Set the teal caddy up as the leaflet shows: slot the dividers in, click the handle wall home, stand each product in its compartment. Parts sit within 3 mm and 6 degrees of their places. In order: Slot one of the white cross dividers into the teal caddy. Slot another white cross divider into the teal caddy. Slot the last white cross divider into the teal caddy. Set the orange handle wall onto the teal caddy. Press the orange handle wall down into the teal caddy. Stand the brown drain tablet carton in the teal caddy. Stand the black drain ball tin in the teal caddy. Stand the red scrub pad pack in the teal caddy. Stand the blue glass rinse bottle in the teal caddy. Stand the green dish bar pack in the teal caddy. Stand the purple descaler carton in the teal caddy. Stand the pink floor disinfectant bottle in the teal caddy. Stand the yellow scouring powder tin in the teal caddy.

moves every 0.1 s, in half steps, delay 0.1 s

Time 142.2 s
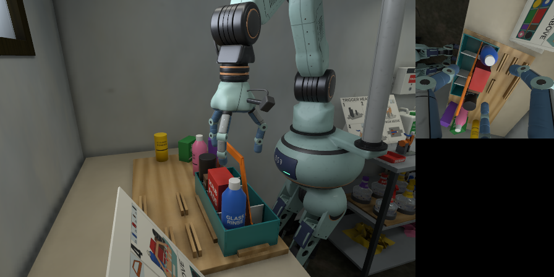C519 R514549378500600499401500490107t500437647i553530647m447531647e563450437

R481482601502518501500
R483492603501514498500m499500500
R482500605501512498500
R483504603502510501500
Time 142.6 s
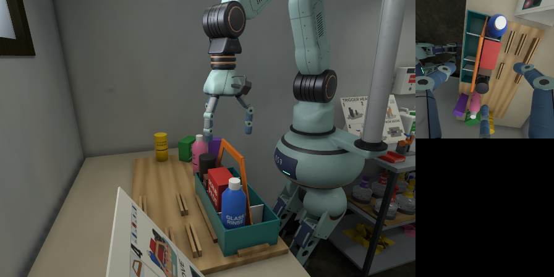C519 R510546400500600499400500503116t500434647i557533647m443533647e567444450

R483508603502510501500
R483510603502510501500
R483512603502508501500
R483516601502506501500
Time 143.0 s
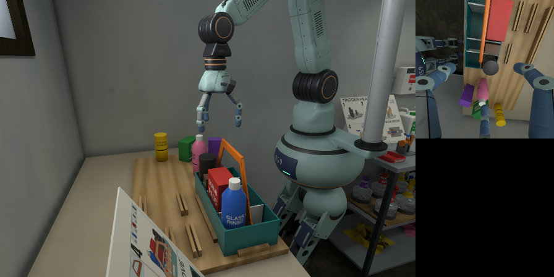C519 R506548423500600499401500510116t500434647i557533647m443533647e570441459

R483518603502506501500
R481520603502508501500
R478522600502508501500
R476526599502508501500
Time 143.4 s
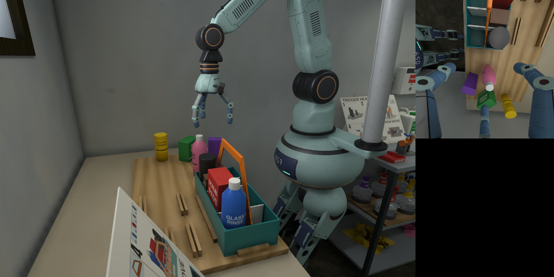C519 R502552446500600499401500516116t500434647i557533647m443533647e570440465

R476530597502508499500
R475532595502508501500
R472536596502510501500
R470540591502512501500
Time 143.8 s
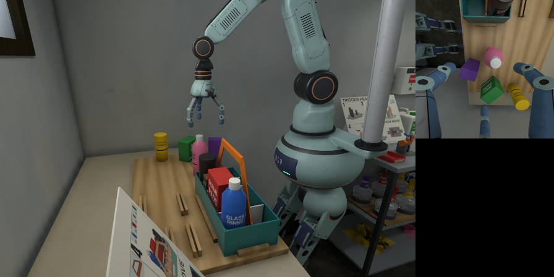C519 R496559467500600499402500522116t500434647i557533647m443533647e564441469

R469546587502514501500
R467554584502518501500
R469558572502520501500
R473562559502522501500
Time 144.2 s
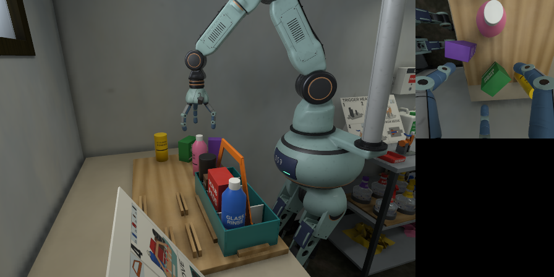C519 R489569486501600500406501534116t500434647i557533647m443533647e553447476

R484550535502518501500
R494534515501514502500
R499514502
R501504498500502500500
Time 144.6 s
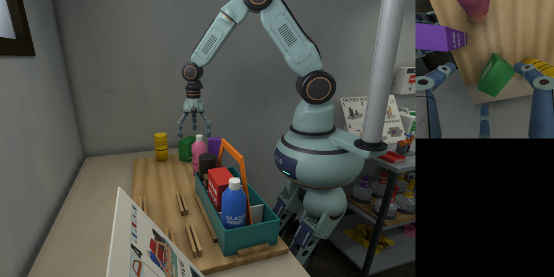C519 R486579493500600500411500545116t500434647i557533647m443533647e544453480

hold
hold
hold
R500516500
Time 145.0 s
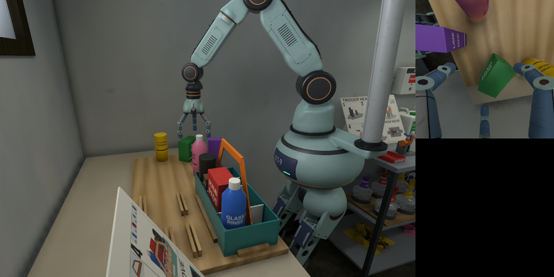C519 R486579493500600500411500545116t500434647i557533647m443533647e544453480

R500532500
R498540499
R498540499
R500532500
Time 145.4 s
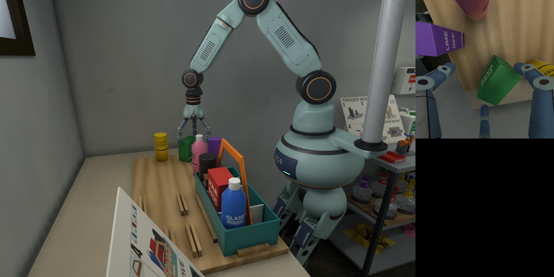C519 R486586493500600500411500545116t500434647i557533647m443533647e540456481

R500524500
R500512500
hold
hold
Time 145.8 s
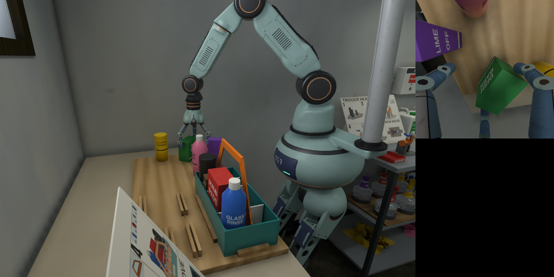C519 R486590493500600500411500545116t500434647i557533647m443533647e537459481

Ri492495500m509495500
Ri483490501m517490501
Ri483490501m517490501
Ri483491500m517491500
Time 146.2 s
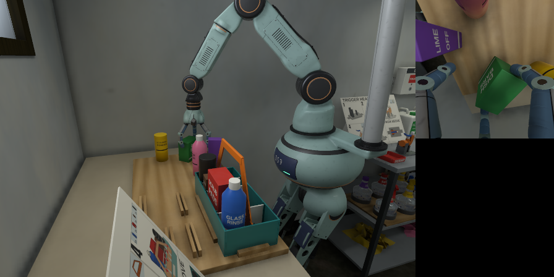C519 R485590493500600500411500545106t500434647i551528647m449528647e537459481

Ri482493500m517493500
R502502499i483495499m517495499
hold
Rm517496499
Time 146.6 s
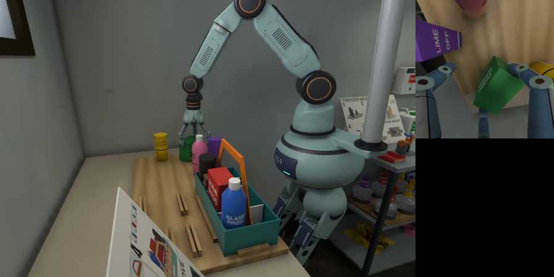C519 R486590493500600500411500545103t500434647i550525648m449525647e537459481

hold
hold
R500472500500496500500
R500438500500492500500
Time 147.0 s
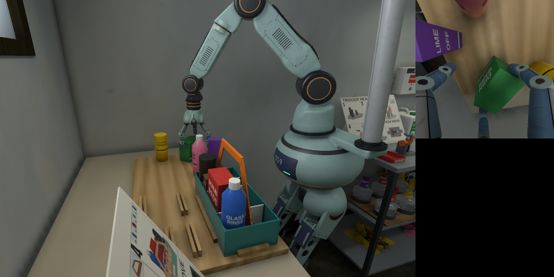C519 R486590493500600500411500545103t500434647i550525648m450525647e537459481

R506410495500490500500
R513394491500488500500
R521390483500486500500
R532396476500484500500
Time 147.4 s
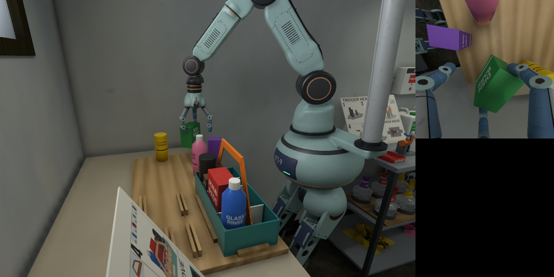C519 R488570491500600500407500537103t500434647i550524648m450525647e548450479

R542404464500480500500
R551418452500480500500
R559434438500480500500
R565452427501478498500
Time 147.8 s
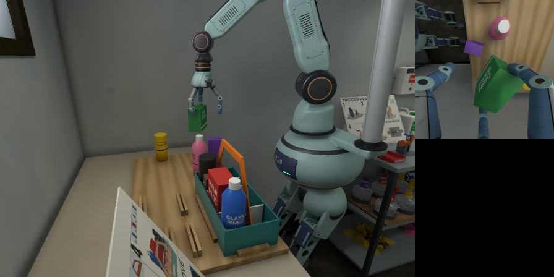C519 R498550482499600500403499523103t500434647i550524648m450525647e567440474

R567472419501478498500
R565486413498478499500
R561500409498478499500
R560510409498480499500
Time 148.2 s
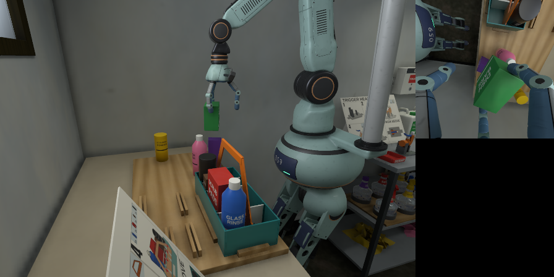C519 R513545465500600501400500507103t500434647i550524648m450525647e584436471

R554518405498482499500
R551524402498482499500
R545532401498484499500
R541534401498484499500
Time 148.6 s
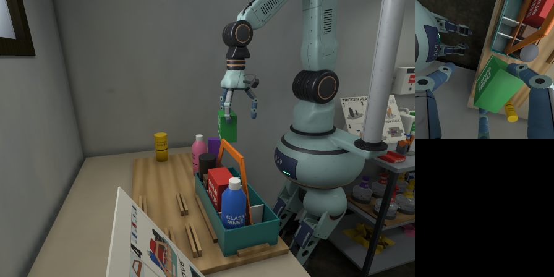C519 R524550444500600501400500493103t500434647i550524648m450525647e589435470

R535536400498484499500
R529538400498486499500
R524540396498488499500
R519540397498488499500
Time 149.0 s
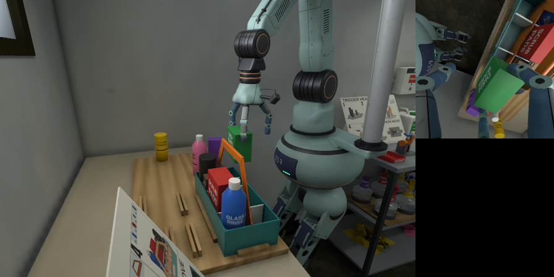C519 R532558423500600501402500482103t500434647i550524648m450525647e582437464

R512538399498488499500
R507538402498490501500
R500530419496492501500
R498520443
